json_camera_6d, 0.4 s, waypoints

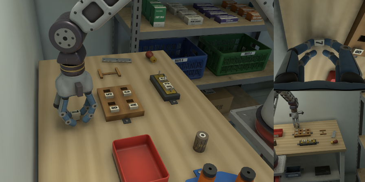R -170 72 706, -7 82 56, 88 -22 43, 23, tips 18 -19 147, 18 20 147, -18 17 146, -18 -16 147. Base. Camera 1299, 6 -82 -57
{"arm": {"position": [-0.170, 0.072, 0.706], "rotation": [-0.475, -0.524, 0.707, 0.877, -0.222, 0.425], "gripper": 0.023, "thumb": [0.018, -0.019, 0.147], "index": [0.018, 0.020, 0.147], "middle": [-0.018, 0.017, 0.146], "ring": [-0.018, -0.016, 0.147]}, "base": [0.000, 0.000, 0.000]}

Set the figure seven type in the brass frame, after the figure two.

{"arm": {"position": [-0.169, 0.056, 0.696], "rotation": [-0.475, -0.523, 0.708, 0.878, -0.222, 0.425], "gripper": 0.006, "thumb": [0.018, -0.006, 0.143], "index": [0.018, 0.001, 0.140], "middle": [-0.018, 0.001, 0.140], "ring": [-0.018, 0.000, 0.140]}, "base": [0.000, 0.000, 0.000]}
